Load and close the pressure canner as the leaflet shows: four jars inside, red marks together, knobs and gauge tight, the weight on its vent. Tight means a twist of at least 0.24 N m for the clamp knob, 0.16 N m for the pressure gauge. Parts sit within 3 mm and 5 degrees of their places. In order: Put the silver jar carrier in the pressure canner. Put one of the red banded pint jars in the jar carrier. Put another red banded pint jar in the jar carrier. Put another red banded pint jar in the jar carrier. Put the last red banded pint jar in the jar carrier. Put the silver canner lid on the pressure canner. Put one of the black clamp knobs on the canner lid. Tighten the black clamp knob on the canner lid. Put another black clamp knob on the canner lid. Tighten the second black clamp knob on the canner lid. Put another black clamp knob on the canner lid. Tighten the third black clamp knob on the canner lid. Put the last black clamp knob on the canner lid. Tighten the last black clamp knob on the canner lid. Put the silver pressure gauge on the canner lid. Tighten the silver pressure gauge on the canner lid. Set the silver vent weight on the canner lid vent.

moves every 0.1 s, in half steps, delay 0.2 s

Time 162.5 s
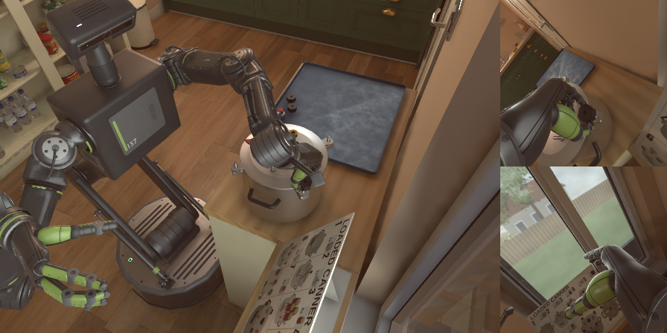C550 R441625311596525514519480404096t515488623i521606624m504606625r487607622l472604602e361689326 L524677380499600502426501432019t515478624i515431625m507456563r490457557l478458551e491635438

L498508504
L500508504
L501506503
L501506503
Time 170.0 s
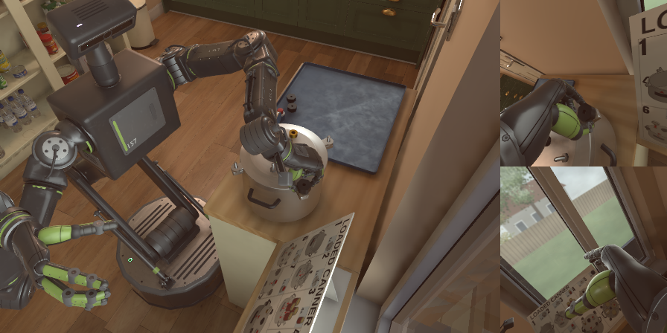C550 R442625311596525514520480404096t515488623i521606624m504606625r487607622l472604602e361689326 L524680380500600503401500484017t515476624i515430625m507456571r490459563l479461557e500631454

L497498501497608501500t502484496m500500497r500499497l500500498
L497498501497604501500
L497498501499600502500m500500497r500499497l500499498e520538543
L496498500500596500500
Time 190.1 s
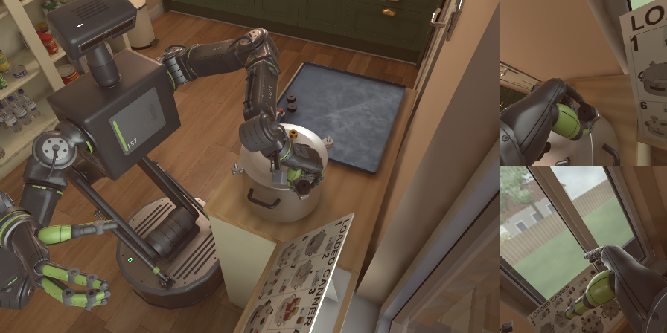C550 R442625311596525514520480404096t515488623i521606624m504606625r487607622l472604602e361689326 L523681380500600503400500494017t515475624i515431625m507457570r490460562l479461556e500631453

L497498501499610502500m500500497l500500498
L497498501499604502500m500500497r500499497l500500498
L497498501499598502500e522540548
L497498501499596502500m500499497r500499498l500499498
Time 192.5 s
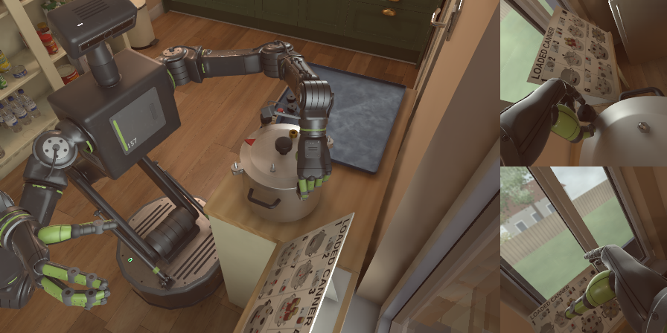C550 R442625311596525514520480404096t515488623i521606624m504606625r487607622l472604602e361689326 L523680380502600501498499600028t515483624i515424625m507456567r490459560l478460554e514652475

L501498503498402499500m499501504r500500502l501501504
L499498502500396500500r500500502l500500502
L499496502500392500500m500500501r500500502l500500501
L499496502500388500500r500500502e467466418
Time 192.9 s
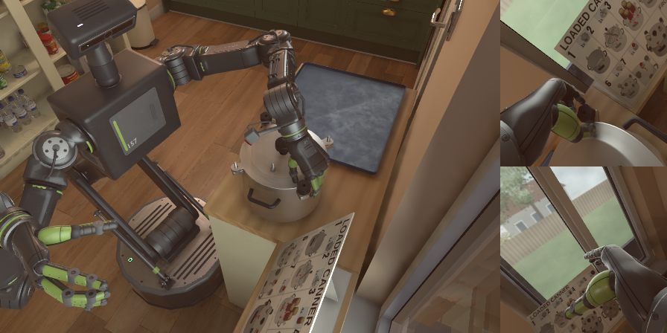C550 R442625311596525514519480404096t515488623i521606624m504606625r487607622l472604602e361689326 L523681380501600501432500573027t515482624i515424625m506457573r490459563l479461559e513644476

L498498504500402500500
L498498504500444500500r500500502
L500498504502482501500
hold
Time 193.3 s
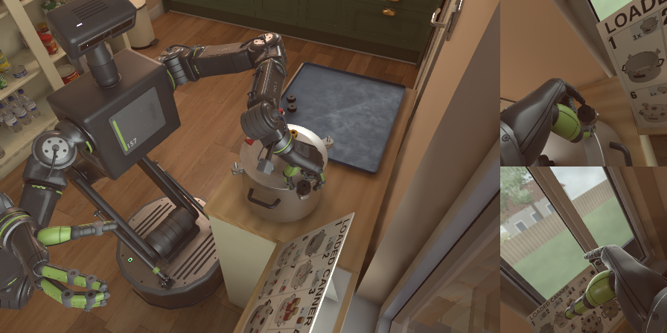C550 R441625311596525514519481404096t515488623i521606624m504606625r487607622l472604602e361689326 L523680380500600501400500509027t515482624i515424625m506457574r490459565l479461559e507638461

L498498504500500500500
hold
hold
Lt500495500i500505500
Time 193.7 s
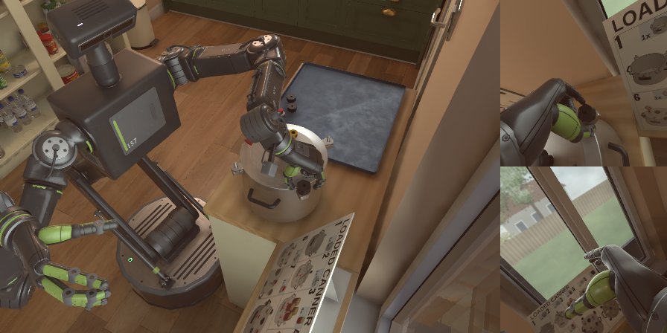C550 R442625311596525514519480404096t515488623i521606624m504606625r487607622l472604602e361689326 L523680380500600501400500506027t515482624i515424625m506457574r490459566l479461559e506638459

L500500504
Li500505500
L500500504500502500500t500496500i500505500
Li500501500
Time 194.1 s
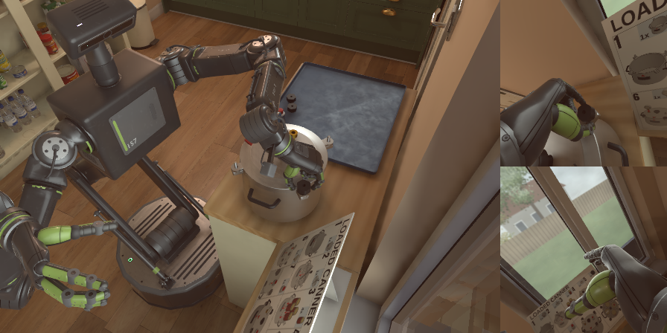C550 R442625311596525514519480404096t515488623i521606624m504606625r487607622l472604602e361689326 L523681380500600501400500506021t515478624i515428625m506457574r490459566l479461559e506638459

L499498502500506500500t500496500i500499500
L499498502500526500500t501489498i502514497m500500499r500500499l500500499
L501498503500552500500t502476493i504528491m500500497r500500497l500500497
L502500505500578500500t502475492i504529490l501500497e525514563
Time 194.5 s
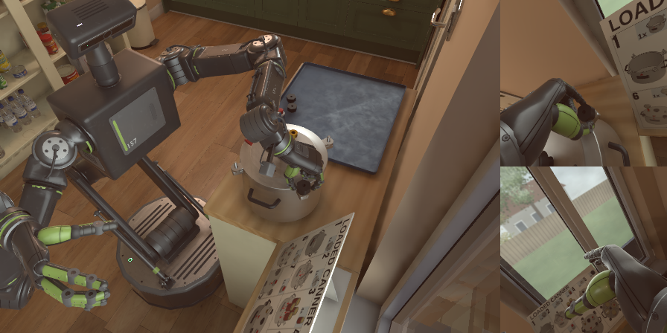C550 R442625311596525514519480404096t515488623i521606624m504606625r487607622l472604602e361689326 L523681380500600502400500508019t515476624i515428626m506457574r490459566l479461559e506638459

L500500504499596502500t500483495i502519494m500500497r500500497
L498498504499604502500t500482495m500500497r500500497l501499498
L499500502500604500500t500477492i504524492m500500497l500500498
L501500503500600500500t500473491i505528490m500500497r499500497l500500498e513534527
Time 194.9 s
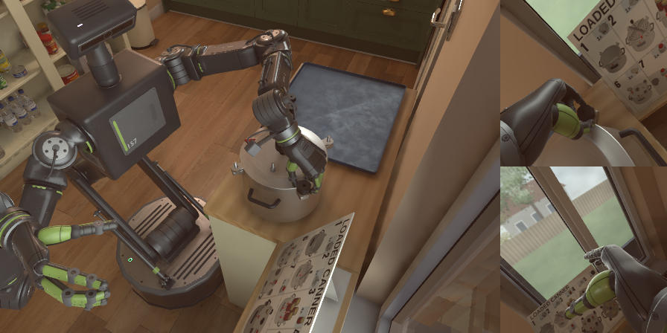C550 R442625311596525514520480404096t515488623i521606624m504606625r487607622l472604602e361689326 L523681380500600502425499566016t517475624i514431625m507456570r491459563l479461556e511641471

L501498503499596502500t501470489i506531488m500500497r499500497l500500498
L499498502499584502500t500467487i506534486m500500497l500499498
L499498502497566501500m500500497r500499497l500499498
L496498503498554499500
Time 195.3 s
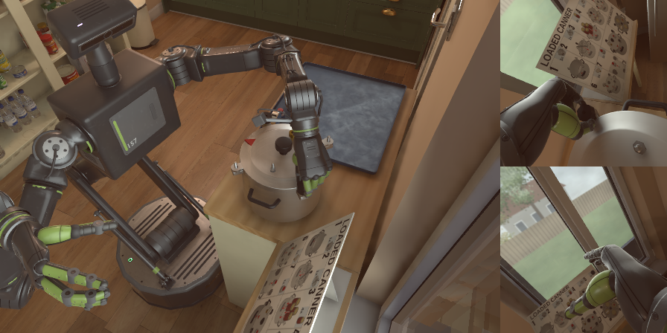C550 R442625311596525514519480404096t515488623i521606624m504606625r487607622l472604602e361689326 L523681380501600502480498598016t518475624i514431625m507456567r490460560l479460554e514649478

L496500503500548500500m500499498l500499499
L496500503502540501500
L495500502500534500500t496468487m500499499r500499499l500499499
L495500502500524500500
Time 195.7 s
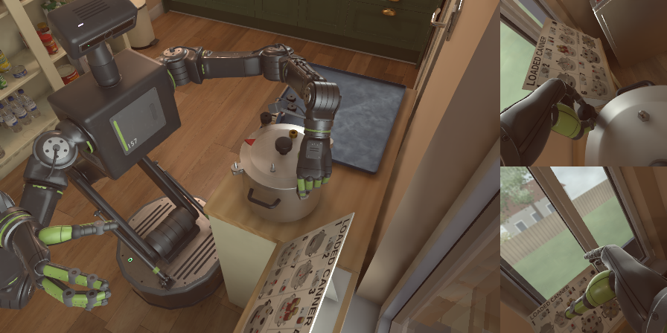C550 R442625311596525514520480404096t515488623i521606624m504606625r487607622l472604602e361689326 L524680380501600500526499597015t521474624i515431625m507456563r490459557l478459552e514654473

Lt493468487r500499499
hold
hold
L495500504500510500500
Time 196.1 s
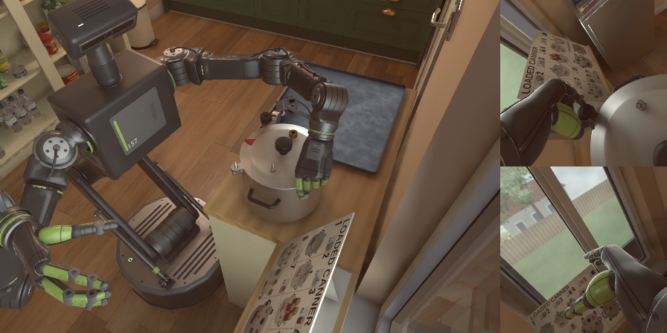C550 R442625311596525514520480404096t515488623i521606624m504606625r487607622l472604602e361689326 L524680380501600500538500593016t521474624i515432625m507455563r490458556l478458551e513655470

L496500503500516500500
L495500502502512501500t491468487i506535485r500499500
hold
hold
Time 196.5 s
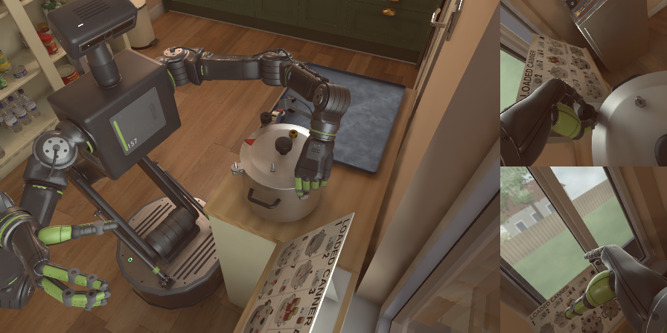C550 R442625311596525514519480404096t515488623i521606624m504606625r487607622l472604602e361689326 L524680380501600500542500591016t522474624i515432625m507455563r490458556l478458551e513655469

L496500503500504500500
hold
Lt490468487
Lt497476492i505527490
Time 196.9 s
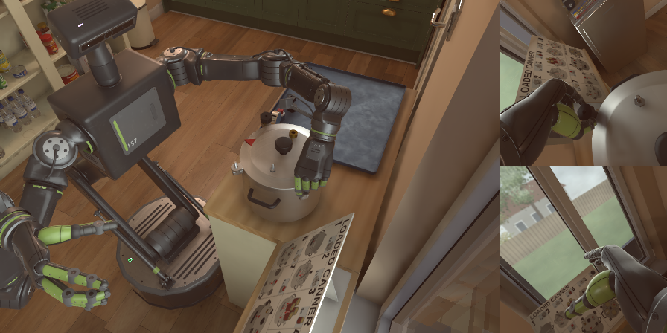C550 R442625311596525514519480404096t515488623i521606624m504606625r487607622l472604602e361689326 L524680380500600500544500590016t521474624i515431625m507455563r490457556l478458551e513655468

Lt497491498i502510498
Lt500501500i499499500
Lt499503500i499497500
Lt499504500i500495500
Lt496509500i500491500m500501505r500502503l500502504
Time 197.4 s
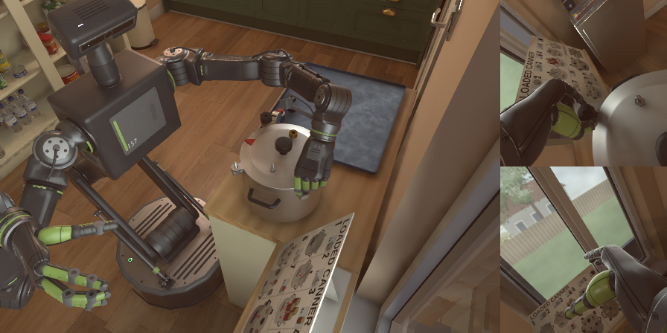C550 R442625311596525514519480404096t515488623i521606624m504606625r487607622l472604602e361689326 L523680380500600500544500590018t522476624i515431625m507455563r490457556l478458551e513655468

Lt495508500i500494500m500501506r500501503l500501503
Lt496504500i500498500m500500507r500502507l501502506
Lm500500506r500500504l501500503
Lt499499500m499500505r500500504l500500503
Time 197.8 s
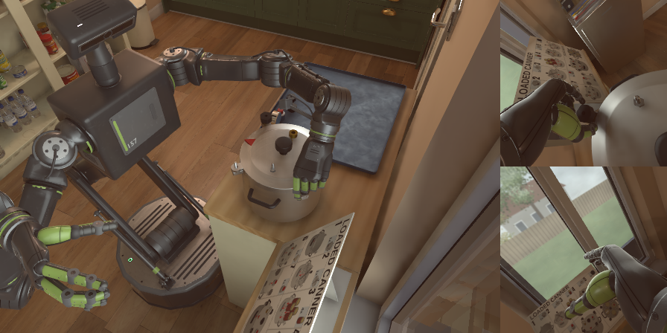C550 R442625311596525514519480404096t515488623i521606624m504606625r487607622l472604602e361689326 L523681380501600500545500589029t518484624i515422625m507456567r490458558l478460553e513655468

Lt499499500r500500502l500500502
Lm500500502
Lr500500502
Lr500501502l500500501
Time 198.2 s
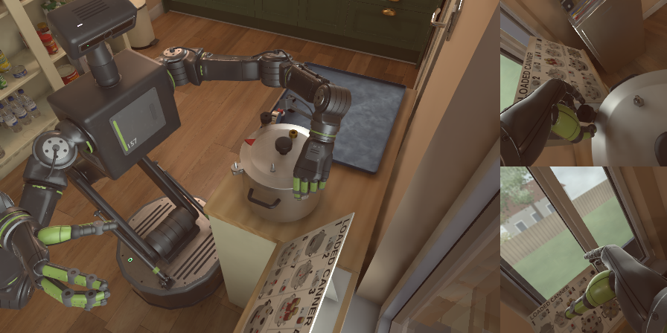C550 R442625311596525514519480404096t515488623i521606624m504606625r487607622l472604602e361689326 L523681380501600500545499589029t515484624i515423625m506456574r490459564l478460558e513655468

hold
L500496504
Ll501501501
hold
L501498503
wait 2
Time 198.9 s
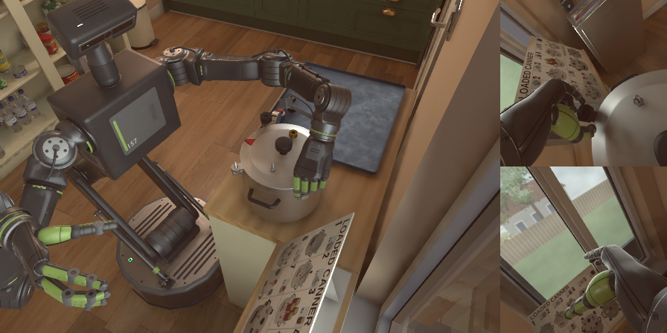C550 R442625311596525514519480404096t515488623i521606624m504606625r487607622l472604602e361689326 L523680380501600500545499589029t515484624i515423625m506456574r490460566l479461560e513655468

L500480504
L500458509e495472502
L500436525495498497500
L500426546488498496500
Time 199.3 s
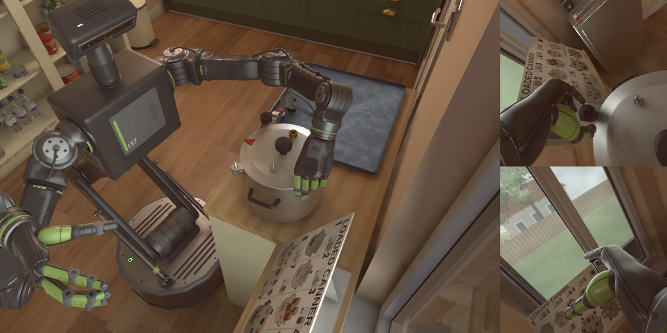C550 R442625311596525514519480404096t515488623i521606624m504606625r487607622l472604602e361689326 L523678380501600500545500589029t515484624i515423625m506456574r490460566l479461560e513654467

L501440573479498493500
L501462594471498491500
L501486603470498488500
L500500605469496486500
